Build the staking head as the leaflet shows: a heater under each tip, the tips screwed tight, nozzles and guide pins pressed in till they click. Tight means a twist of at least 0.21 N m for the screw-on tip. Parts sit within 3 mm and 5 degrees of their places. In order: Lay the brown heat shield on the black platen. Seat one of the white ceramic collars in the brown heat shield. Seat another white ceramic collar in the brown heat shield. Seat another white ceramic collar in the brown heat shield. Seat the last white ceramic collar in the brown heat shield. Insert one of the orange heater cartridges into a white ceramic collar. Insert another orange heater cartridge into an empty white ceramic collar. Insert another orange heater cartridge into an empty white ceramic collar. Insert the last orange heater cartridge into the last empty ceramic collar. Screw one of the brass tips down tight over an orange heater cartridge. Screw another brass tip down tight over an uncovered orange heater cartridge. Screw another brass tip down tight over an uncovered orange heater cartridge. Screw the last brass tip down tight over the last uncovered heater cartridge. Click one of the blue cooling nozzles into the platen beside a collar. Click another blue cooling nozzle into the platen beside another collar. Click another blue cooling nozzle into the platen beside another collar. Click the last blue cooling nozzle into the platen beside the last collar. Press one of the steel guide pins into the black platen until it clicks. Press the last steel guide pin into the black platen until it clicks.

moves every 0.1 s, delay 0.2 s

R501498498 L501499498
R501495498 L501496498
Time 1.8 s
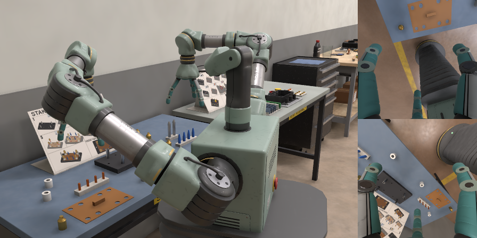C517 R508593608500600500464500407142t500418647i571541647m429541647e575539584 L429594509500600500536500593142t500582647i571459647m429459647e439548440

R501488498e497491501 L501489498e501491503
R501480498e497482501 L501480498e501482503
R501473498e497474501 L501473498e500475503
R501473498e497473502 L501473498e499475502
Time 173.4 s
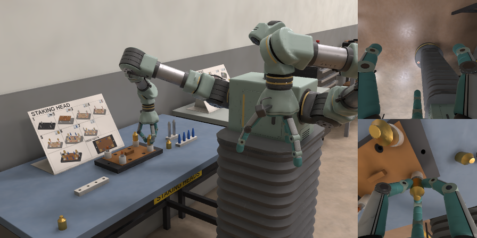C517 R463655658500600500595500470021t500482646i516509646m484511646e455555602 L556584448500600500401500515142t500582647i571459647m429459647e624541457

R501498501500577501500t500521488i473485481m526482482
R501498501500578500500t500522488i472484480m527482481
R501498501500578500500
R501498501500578500500m526481481
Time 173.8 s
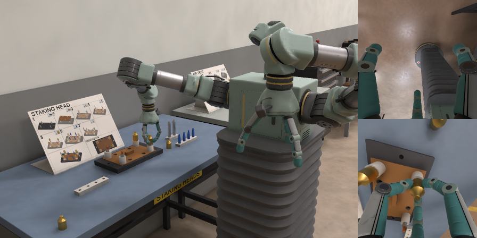C517 R463655658500600500538500408020t500482645i515509646m484511645e453564597 L556584448500600500401500515142t500582647i571459647m429459647e624541457

R501498501500577500500
R501498501500577500500e496527487
R501498501500577500500
R501498501500578500500
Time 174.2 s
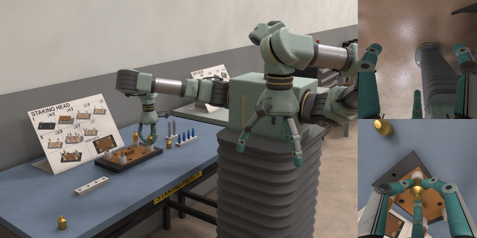C517 R463655657500600500463500407020t500482646i515509646m485511645e451571594 L556584448500600500401500515142t500582647i571459647m429459647e624541457

R501498502500578500500
R501498502500578500500
R501498502500577500500
R501498501500577500500e501529494
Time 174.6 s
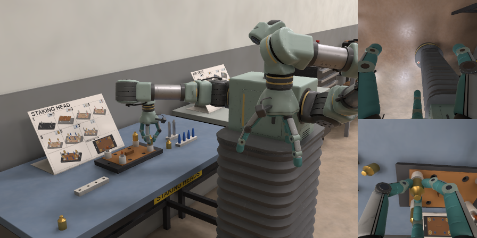C517 R463655657500600500402500480020t500482646i516509646m485510645e450583591 L556584448500600500401500515142t500582647i571459647m429459647e625540457

R501498501500577500500
R502498501501578500500
R502498501501578500500
R502498501500578500500t500523487i472485480m525481481
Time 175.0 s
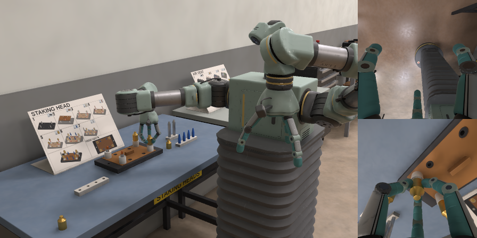C517 R463655657500600500416500554020t500482646i515508646m485510645e451590590 L556584448500600500401500515142t500582647i571459647m429459647e625540457

R502498501500577501500e504529498
R502498501500577501500
R502498501500577500500
R502498501500574500500
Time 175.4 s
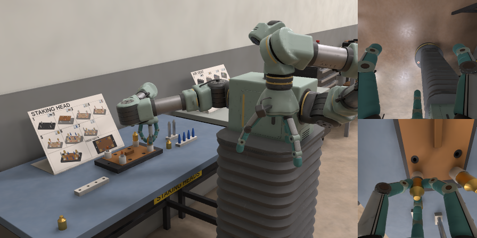C517 R463655658500600500488500599020t500482646i515509646m484510645e452601590 L556584448500600500401500515142t500582647i571459647m429459647e624540457

R501498501500553500500
R501498501500530500500
hold
hold
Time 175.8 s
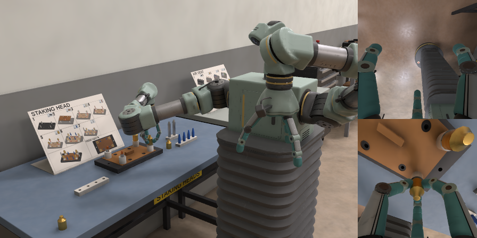C517 R463655658500600500564500577020t500482646i515509645m484509645e454610591 L556584448500600500401500515142t500582647i571459647m429459647e624541457

hold
hold
R501498500500497500500t500512494i486491492m514490492
R501498500500494500500t500499500i500499500m501500500
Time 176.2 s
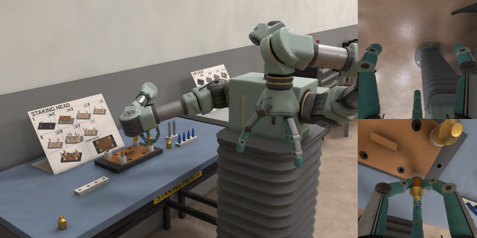C517 R463655658500600500571500570020t500482646i514509645m484509646e454611591 L556584448500600500401500515142t500582647i571459647m429459647e624541457

R501498500500492500500t500499500i501501500m499501500
R502498500500487501500t500498500i502501500m499501500
R502498500500469501500t500497500i503501500m498502500
R502498500500448501500t500492500i508504500m494504500e495476494
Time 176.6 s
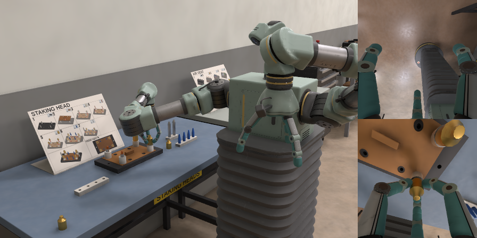C517 R463655658500600500568500574024t500480646i516510646m482510646e454610591 L556584448500600500401500515142t500582647i571459647m429459647e624541457

R501499500500433500500t500490500i510505500m492505500
R501499500500426500500t500493500i508504500
R501499500500424500500
R501498500500423501500
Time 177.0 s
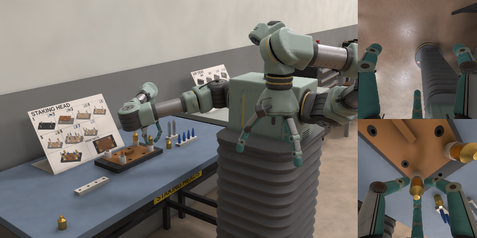C517 R463655658500600500526501597038t500472646i522514646m477513646e452604590 L556584448500600500401500515142t500582647i571459647m429459647e624541457

R502498500500423500500
R501498501500423500500e498468501
R502499501500422500500
R501499500499422500500
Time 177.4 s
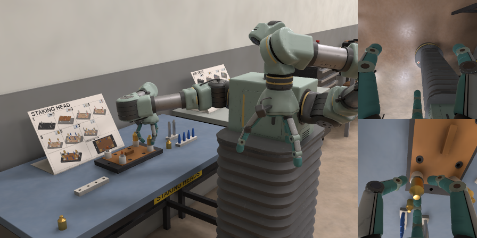C517 R463655658500600499435501576046t500469646i527516646m473516646e451592590 L556584448500600500401500515142t500582647i571459647m429459647e624541457

R501499500499423500500
R501498500500423500500
R501498500500423501500
R501498500500423501500e503468505
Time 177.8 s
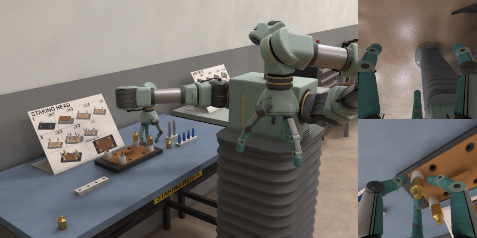C517 R463655658501600499400501498046t500469646i527516646m473516646e450582592 L556584448500600500401500515142t500582647i571459647m429459647e624541457

R502498500500423500500
R502498500500422500500
R501498500500422500500
R501499500500423500500t500503500i497498500m503498500
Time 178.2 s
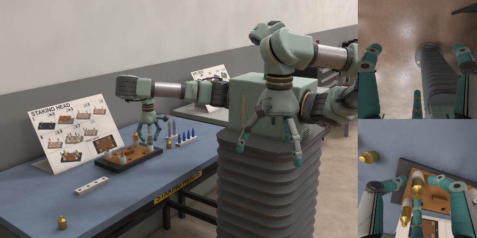C517 R463655658501600499430500429046t500469646i527516646m473516646e451574594 L556584448500600500401500515142t500582647i571459647m429459647e624541457

R501499500499423500500t500504500m504498500
R502499500499423500500t500504500i497498500
R502498500499423501500i497498499m503498499
R501498500500423501500t500509497i488493496m511493496
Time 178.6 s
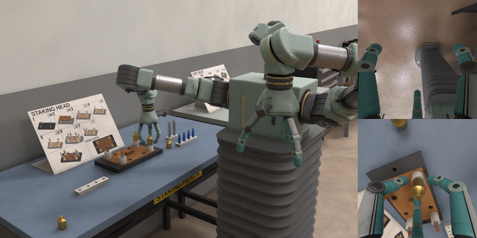C517 R463655658501600500521499402040t500472646i525514646m476514646e453563598 L556584448500600500401500515142t500582647i571459647m429459647e624541457

R501498500500423501500t500502500i498499500m502498500e510471514
R501499500500422501500t500507498i493496497m508495497
R502499500500422500500t500511495i486492493m515492492
R502499500500427500500t500521490i476486485m526486484
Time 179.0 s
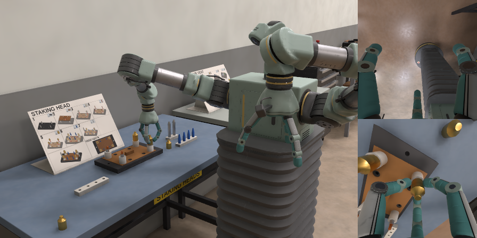C517 R463655658501600500583499444027t500478645i518511644m481510645e455556602 L556584448500600500401500515142t500582647i571459647m429459647e624541457

R502498501500450500500i477486485m526488484
R502498501500476500500i478486486
R502498501500497500500
R502498501500509500500m526491485
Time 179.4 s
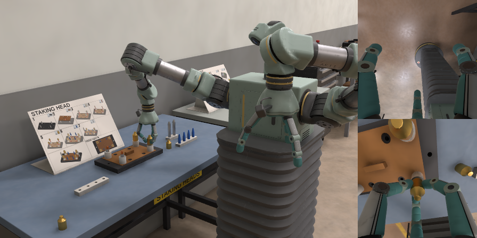C517 R463655658501600500597499525020t500482644i515510643m483506644e458547608 L556584448500600500401500515142t500582647i571459647m429459647e624541457

R502498501500530500500
R502498501500552500500
R501498501501569500500
R501498501501576500500
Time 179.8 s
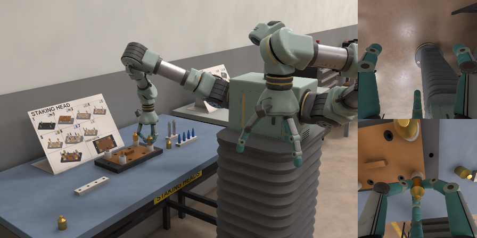C517 R463655657501600500599499510020t500482644i516509644m483507644e457550606 L556584448500600500401500515142t500582647i571459647m429459647e624541457

R502498501501578500500
R502498501500579500500e491527483
R502498501500579500500
R502498501500579500500
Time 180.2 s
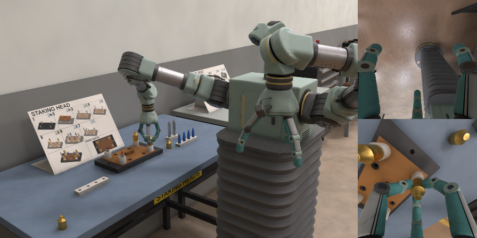C517 R463655658501600500582499442020t500482644i516509644m483507644e454556601 L556584448500600500401500515142t500582647i571459647m429459647e624541457

R502498501500579500500
R502498501500579500500i477486484
R502499500500578500500
R501499500500578499500e496528488
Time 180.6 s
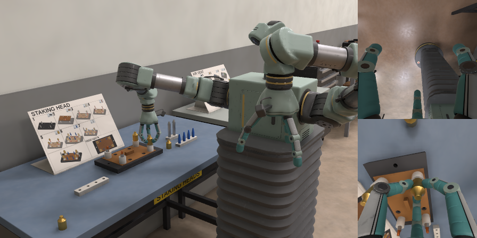C517 R463655658501600500507499400020t500483644i516509644m484508644e452565597 L556584448500600500401500515142t500582647i571459647m429459647e624541457

R501498500500577499500
R501498500500578500500
R501498501501577500500
R501498500501578500500i475488484
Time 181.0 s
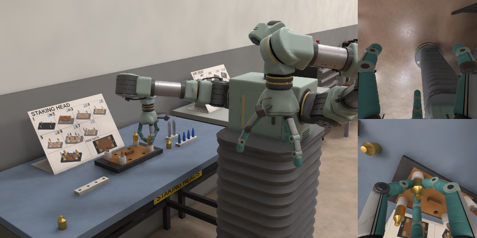C517 R463655658501600499420500440020t500482644i517509644m484508644e451577593 L556584448500600500401500515142t500582647i571459647m429459647e624541457

R501498500500577500500
R501499500500578500500e501530495
R501499501500577500500
R501499501501577500500
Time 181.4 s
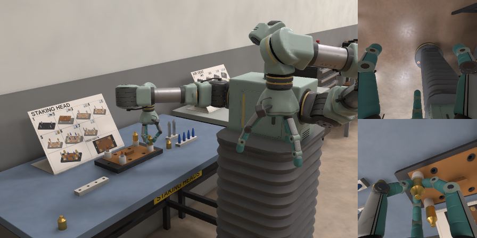C517 R463655658501600499401501513020t500482644i517509644m484508644e450585591 L556584448500600500401500515142t500582647i571459647m429459647e624541457

R500499501501577500500
R500498501501578500500
R500498501500578500500e504530498
R500499501500578500500
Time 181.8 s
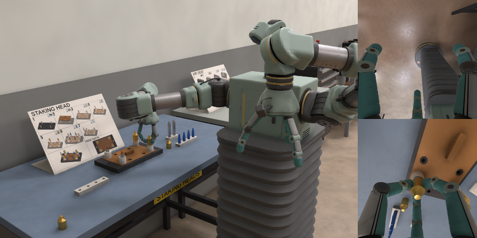C517 R463655657500600499446501584020t500482644i517508644m484508644e451595590 L556584448500600500401500515142t500582647i571459647m429459647e624540457

R500499502500577500500
R501498502501573500500
R501498502501553500500
R501498502500530500500
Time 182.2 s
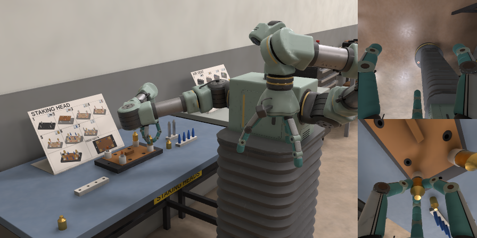C517 R463655657500600500531500595020t500482644i516509644m484507644e453606590 L556584448500600500401500515142t500582647i571459647m429459647e624541457

hold
hold
hold
hold
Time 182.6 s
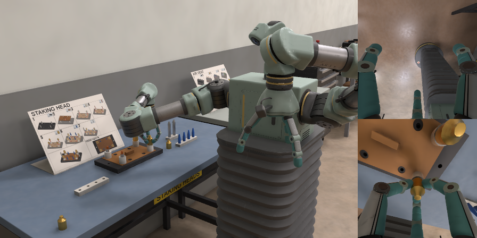C517 R463655657500600500571500570020t500482644i516509644m484507644e454611591 L556584448500600500401500515142t500582647i571459647m429459647e624541457

R501499501500500500500
Ri475488484m524490485
hold
hold
R501499501500500500500
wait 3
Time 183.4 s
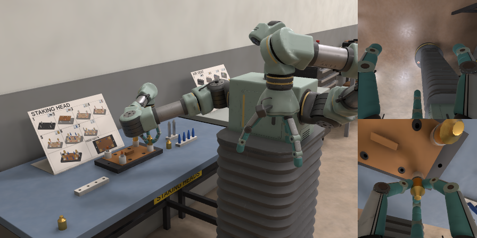C517 R463655657500600500572500569020t500482644i516509644m484507644e454612591 L556584448500600500401500515142t500582647i571459647m429459647e624541457

R501499501500496500500t500512494i481491489m518493490
R501498502500492500500t500504499i494497498m506498498
R501498502500490500500t500499500i501500500m499500500
R502498502500486500500t500498500i502501500m499501500
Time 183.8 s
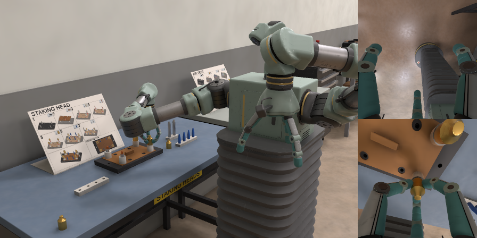C517 R463655657500600500570500571021t500482644i516510644m483507644e454611591 L556584448500600500401500515142t500582647i571459647m429459647e624541457

R502499501500469500500t500497500i503501500m499502500
R502499501500448500500t500496500i504502500m497504500
R501499501500432501500t500492501i507503502m494507501
R501499500500425500500i507504502m494506501
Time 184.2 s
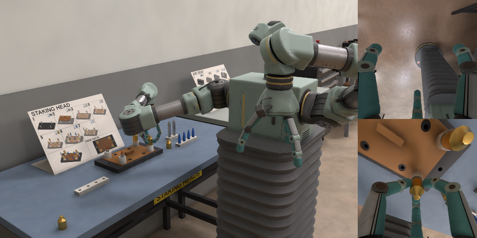C517 R463655658500600500553500585027t500478645i518511644m480508645e453610591 L556584448500600500401500515142t500582647i571459647m429459647e624541457

R501499500500424500500t500495501e495467495
R501498500500423500500t500497501i503502501
R501498500500423500500
R501498500500423500500m499501501
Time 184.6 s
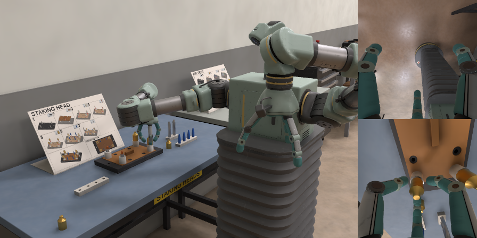C517 R463655658500600500473500596042t500471646i525514646m475515646e452601590 L556584448500600500401500515142t500582647i571459647m429459647e624541457

R502499500500423500500
R501499500499423500500
R502498500499423500500
R501498500500422500500
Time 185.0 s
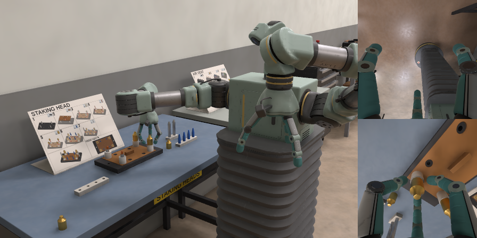C517 R463655658500600499405500530045t500470647i526515647m473516647e450588591 L556584448500600500401500515142t500582647i571459647m429459647e624541457

R501498500500422501500e501470502
R501499500500423500500
R502498500500423500500
R501499501500423500500e504470507
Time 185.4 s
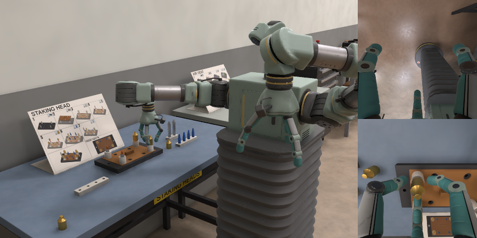C517 R463655658500600499411500455045t500470647i526515647m473516647e450580592 L556584448500600500401500515142t500582647i571459647m429459647e624541457

R501499500500423500500
R501499500500423500500t500504500i496498500m504498500
R502498500500422500500t500504499i496497499m505497499
R502498500500422500500t500511496i486492494m515491494
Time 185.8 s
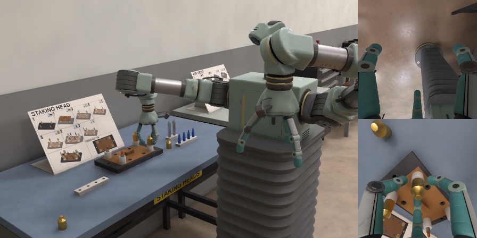C517 R463655658501600500488500401043t500470647i525515647m474515647e452568596 L556584448500600500401500515142t500582647i571459647m429459647e624541457

R502498500499423501500t500503500i496498499m504497499
R501498500499423501500t500508498i490494496m510494496
R501498500500423501500t500496502i505503503m495504503
R501499500500422500500t500500502i505503503
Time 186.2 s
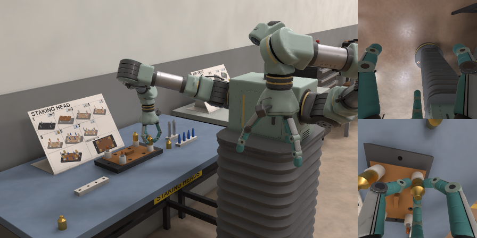C517 R463655658501600500561499421027t500477645i518511644m482510644e453561599 L556584448500600500401500515142t500582647i571459647m429459647e624541457

R502499501500423500500t500501502i505502502m496504502
R502499500500427500500e512474519
R502498500500450501500t500505500
R501498500500476501500t500501499i499499499m502499499
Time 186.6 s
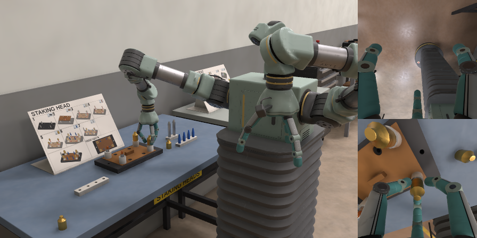C517 R463655658501600500600499496032t500479647i522513647m478513647e456553604 L556584448500600500401500515142t500582647i571459647m429459647e624541457

R502498500500497500500t500510495i487493494m513492494
R502498500500509500500t500518490i477487487m524486487
R502498500500530500500t500524487i473485483m527484482
R502498501501552500500t500520489i480488488m522486486
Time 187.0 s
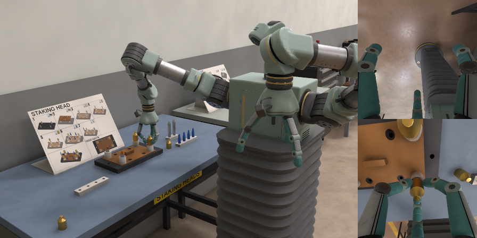C517 R463656658500600500597500524022t500482646i516509644m483510645e458548608 L556584448500600500401500515142t500582647i571459647m429459647e624541457

R502498501501568500500t500515493i485492493m516489491
R501498501500574500500t500516492i484491491m518489490
R501498501500577500500t500519490i481489488m520487487
R501498501500577500500t500521489i478487486m523485485
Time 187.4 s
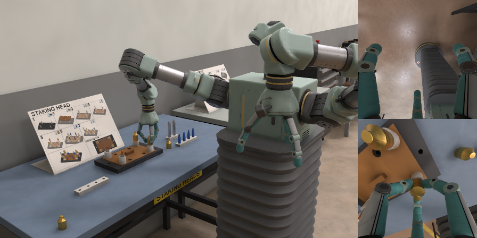C517 R463656658500600500595500470021t500482646i516509644m483510645e456553604 L556584448500600500401500515142t500582647i571459647m429459647e624541457

R501498500500578500500t500522488i477486485m524484484
R501498500500578500500t500521488m524484483
R501498500500578500500i477486484
R501498500500577500500
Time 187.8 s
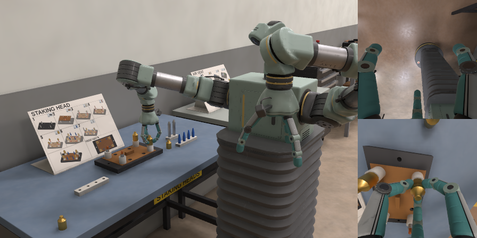C517 R463656658501600500538499408021t500483645i516509644m483510645e453562598 L556584448500600500401500515142t500582647i571459647m429459647e624541457

R501498500500577500500e496526488
R501498501500577500500
R501498501500577500500
R501498501500578500500
